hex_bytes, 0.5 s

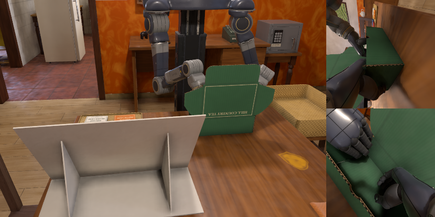R 188 526 976, 1 100 -1, 46 -2 -89, 23, tips 14 30 124, 21 69 126, 4 66 125, -13 67 122, -28 69 109. L 338 511 978, 5 69 -72, 98 12 17, 17, tips 13 -32 123, 21 -65 125, 4 -64 124, -13 -62 121, -28 -64 110. Base. Camera 1304, 0 43 90, 100 0 0

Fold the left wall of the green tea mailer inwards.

7FE7F47F880080080097980D7DE8008007E47FE8008008008008008008008008008D38258B3800800800FFF7F08027FB8008008008097F0801800800800800800800800800800
